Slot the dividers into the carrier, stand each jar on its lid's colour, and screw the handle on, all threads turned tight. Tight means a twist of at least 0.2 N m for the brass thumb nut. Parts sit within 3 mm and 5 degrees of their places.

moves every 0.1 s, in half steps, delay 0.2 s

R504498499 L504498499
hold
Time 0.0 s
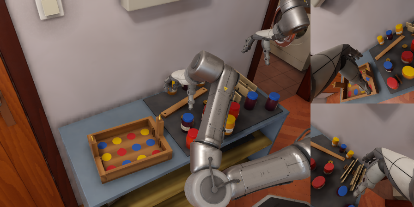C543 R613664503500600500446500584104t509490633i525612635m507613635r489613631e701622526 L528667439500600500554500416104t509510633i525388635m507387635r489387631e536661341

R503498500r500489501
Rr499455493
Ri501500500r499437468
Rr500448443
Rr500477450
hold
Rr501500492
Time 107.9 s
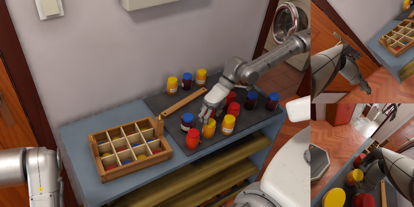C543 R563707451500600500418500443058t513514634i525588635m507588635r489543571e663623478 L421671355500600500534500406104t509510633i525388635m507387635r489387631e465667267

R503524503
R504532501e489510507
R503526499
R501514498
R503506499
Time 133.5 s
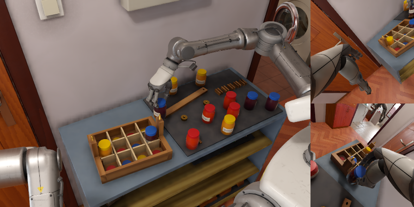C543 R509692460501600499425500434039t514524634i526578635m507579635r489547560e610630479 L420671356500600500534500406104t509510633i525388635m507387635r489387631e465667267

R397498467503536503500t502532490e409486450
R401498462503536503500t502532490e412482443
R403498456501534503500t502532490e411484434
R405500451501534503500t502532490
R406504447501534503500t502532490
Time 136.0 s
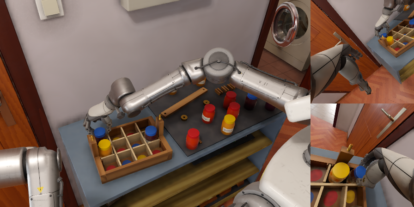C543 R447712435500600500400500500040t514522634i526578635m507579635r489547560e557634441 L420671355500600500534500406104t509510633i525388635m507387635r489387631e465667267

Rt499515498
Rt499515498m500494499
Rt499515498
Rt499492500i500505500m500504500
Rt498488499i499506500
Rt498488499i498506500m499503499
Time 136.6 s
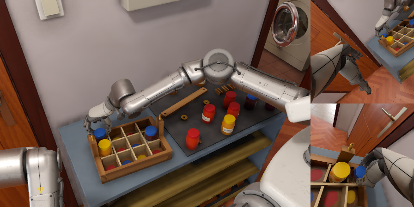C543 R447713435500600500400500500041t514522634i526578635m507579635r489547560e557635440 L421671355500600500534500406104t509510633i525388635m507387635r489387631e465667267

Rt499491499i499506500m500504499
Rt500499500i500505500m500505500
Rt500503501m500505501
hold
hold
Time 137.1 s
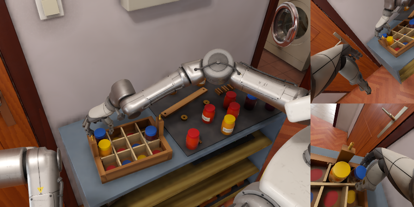C543 R447713435500600500400500500061t512510633i524588635m507586635r489547560e557635440 L421671355500600500534500406104t509510633i525388635m507387635r489387631e465667267

Rt500501500
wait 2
R511476504i501500500r500497511
R523452513
R545444535
R565454555e551452548
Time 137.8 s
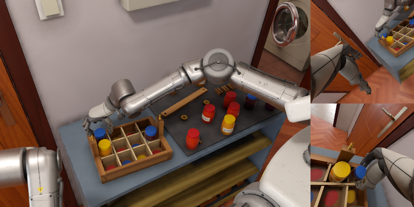C543 R447713435500600500400500499059t512513634i525588635m506588635r489546561e558634441 L421671355500600500534500406104t509510633i525388635m507387635r489387631e465667267

R577470568
R585484571
R586494574
R586500574e568488554
R586504574e568490548
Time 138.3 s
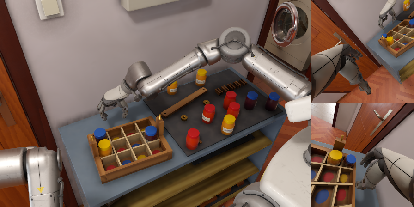C543 R461702448499600500400499500059t512513634i526588635m506588635r489544571e573621455 L421671355500600500534500406104t509510633i525388635m507387635r489387631e465667267

R586502574e568496546
R586502574e571504545
R586502574e572508543
R586504574e572514541
R584502573e570514536
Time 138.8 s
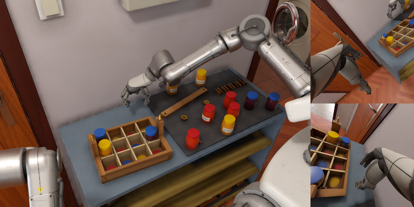C543 R485702470499600500400499499059t512513634i526588635m506588635r489544571e593617468 L421671355500600500534500406104t509510633i525388635m507387635r489387631e465667267

R584502573e569518531
R584502573e571518528
R584502573
R584500573
R584502575
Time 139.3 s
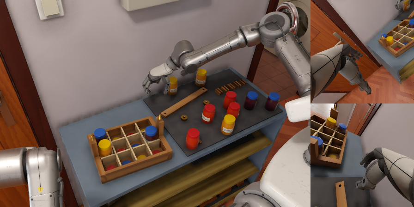C543 R506703488499600500400499500059t512513634i526588635m506588635r489544571e614620478 L421671355500600500534500406104t509510633i525388635m507387635r489387631e465667267

R582502574e559524513
R584502573e554522511
R583502570e552524508
R584502573e549528507
R584502575e542532507
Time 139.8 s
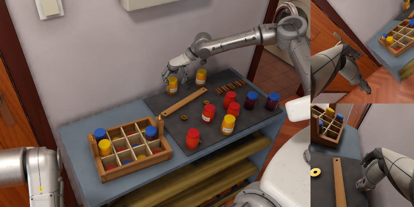C543 R530704510499600500400499499059t512513634i526588635m506588635r489544571e634626482 L421671355500600500534500406104t509510633i525388635m507387635r489387631e465667267

R584502575e537528505
R582504572e528526504
R581504570e522526504
R576504566e514524503
R562504557
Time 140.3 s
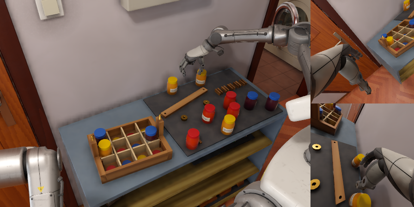C543 R552705530499600500400499499059t512513634i526588635m506588635r489544571e646632484 L421671356500600500534500406104t509510633i525388635m507387635r489387631e465667267

R547506540
R525502520
R509500505
hold
hold
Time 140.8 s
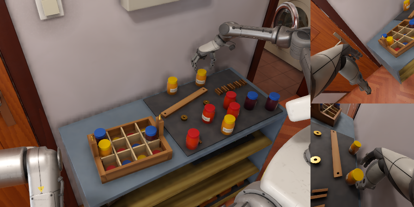C543 R566707543499600500400499499059t512513634i526588635m506588635r489544571e650637484 L421671356500600500534500406104t509510633i525388635m507387635r489387631e465667267

hold
hold
R499498497
hold
hold
hold
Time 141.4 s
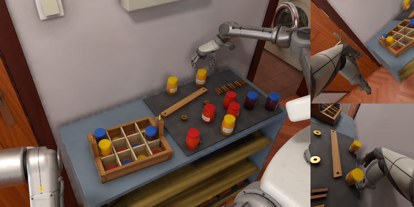C543 R566707543500600500400500500059t512513634i526588635m506588635r489544571e650637484 L421671356500600500534500406104t509510633i525388635m507387635r489387631e465667267

R502504501
R502512501
R502524501
R503530499
R503526499
R503514499
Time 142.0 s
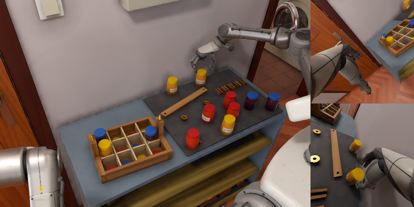C543 R566710543500600500400500499059t512513634i526588635m506588635r489544571e649639484 L421671355500600500534500406104t509510633i525388635m507387635r489387631e465667267

R503506499
hold
hold
hold
Rt501503500i500496500m500496500
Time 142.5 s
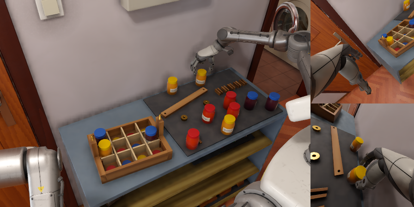C543 R566714544500600500400500500059t512513634i526588635m506588635r489544571e649641485 L421671356500600500534500406104t509510633i525388635m507387635r489387631e465667267

Rt501507500i500493500m500493500
Rt502510500i500490500m500490500
Rt502511500i500490500
Rt501504500i500495500m500495500
Rt500506499m500496499
Rt502523494i499490497m500489496r500500497
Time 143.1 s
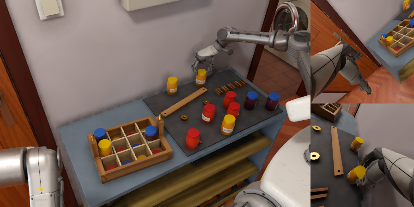C543 R566714544500600500400500500042t514521635i526579636m506579636r489544571e649641485 L421671356500600500534500406104t509510633i525388635m507387635r489387631e465667267

Rt504538487i498482495m500482493
Rt504541485i498480494m500480492r500500497
R501496496t504541485i497478494m499478492r500500497
R500486494t504541485r500500497
R499468491500502500500t504540485r500500497
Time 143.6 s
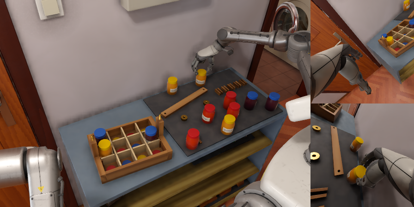C543 R566714544500600500400500500039t514523634i527578635m507578635r489544568e649641485 L421671356500600500534500406104t509510633i525388635m507387635r489387631e465667267

R489454477500504500500t504538487i497479495m500480493r500501497e504470495
R473446452500506500500t503535489i498481496m501482494r500501497e508452490
R457448429500510500500t503532490i498482496m501483495r500501497
R448462413500512500500t502530491i498484496m500484495
R442478407500512500500t502527492i497486496m499486495r500501498
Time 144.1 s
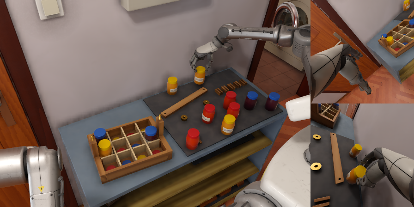C543 R562704536500600500400500503039t514523634i527578636m507578635r489545563e651634483 L421671356500600500534500406104t509510633i525388635m507387635r489387631e465667267

R438486407499512502500t502524494i497487497m500487496e477456492
R435490409499512502500t502523494r500501499e463454491
R435492410500514500500t502527493i498485497m500486496
R432494412500514500500t502530492m500485495
R429494413499514502500t503533490i498483496m499483494
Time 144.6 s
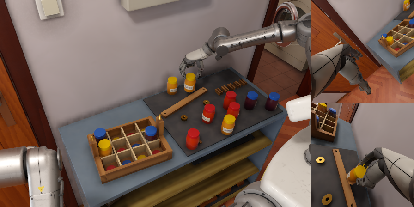C543 R547700515500600500401500514040t514522634i526578635m507578636r489546561e649621480 L421671356500600500534500406104t509510633i525388635m507387635r489387631e465667267

R429496415499514502500t503533490
R428496417497514501500t503533490
R425494418499514502500t503532490m500484494e428504499
R424494422499514502500t503532490e421504495
R422494423499512502500t503532491e415510493
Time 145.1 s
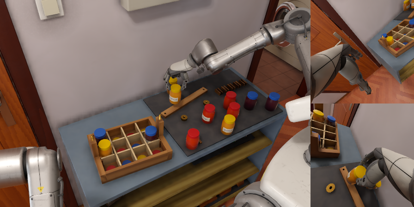C543 R525699489501600500404501528039t514522634i526578636m506578636r489546560e635616479 L421671355500600500534500406104t509510633i525388635m507387635r489387631e465667267

R419494424499512502500t503531491e409508486
R418492426499514502500t503531491
R418494428499514502500t502531491i498484496m500485495
R417492430500514500500t502530491
R416492433502514501500t502530491e399504457
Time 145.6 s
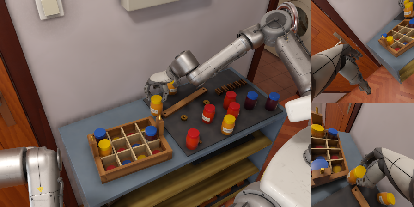C543 R502698469500600500408500539039t514522634i526578636m506578635r489546560e612617476 L421671355500600500534500406104t509510633i525388635m507387635r489387631e465667267

R411492434501512503500t502530492e398504448
R410496436499512502500t502530492e400510442
R412496438499512502500t502530492i497485496e401518439
R412498443501512503500t502529492m500486495e405522434
R426504452502512501500t502529492e419524437
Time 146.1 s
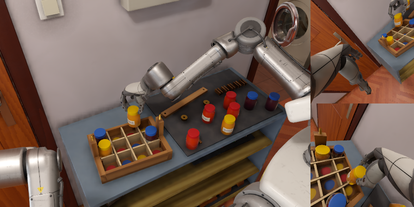C543 R478697451501600499414501550039t514522634i526578636m506578635r489546560e586618464 L421671355500600500534500406104t509510633i525388635m507387635r489387631e465667267

R443508464502508501500t502530491e436526447
R465508479501504503500t502532491i498484496m500485495e459522466
R488504493t503533490i498483496m500484495
Rt503533490
Rt502533490
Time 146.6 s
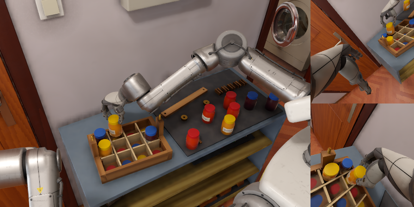C543 R461699441501600500418500557039t514522634i525578635m506577635r489546560e567623450 L420671355500600500534500406104t509510633i525388635m507387635r489387631e465667267

Rt502532490
Rt502532491
Rt502532491i498484496
R506496500500502500500t502531491m500485495
Rt502531491
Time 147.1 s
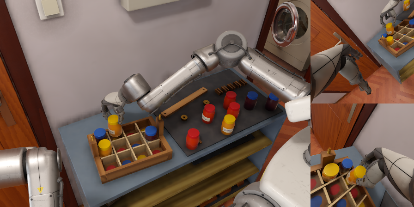C543 R461699441500600500418500557039t514522634i526578635m506578636r489546560e567624450 L421671355500600500534500406104t509510633i525388635m507387635r489387631e465667267

R504496501t502530491
Rt502530491
Rt502530492
R503500499t501528492i498486496m500487495
R503506499t501524494i498487497m500488496
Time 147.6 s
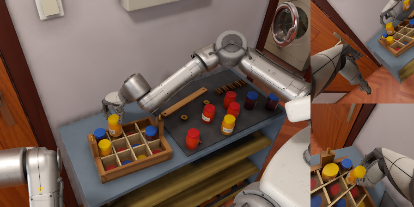C543 R462699441500600500418500557039t514522634i526578635m506578636r489546560e567623450 L421671355500600500534500406104t509510633i525388635m507387635r489387631e465667267

R502514501t500521495i499489498m501490497
R504522501t500520496i499490498
R504530501t500518496m500491497
R503538499t500518496i498491498
R503544499t500517496m500492497
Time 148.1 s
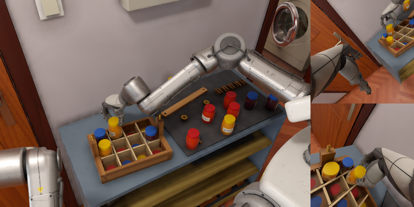C543 R461702441500600500418500557040t514522634i526578635m507578636r489546560e567626450 L421671355500600500534500406104t509510633i525388635m507387635r489387631e465667267

R504536499t500516497m500492498
R504522499t500516497i499492498e493514495
R504512499t500516497m500493498
R503506499t500516497
Rt500516497
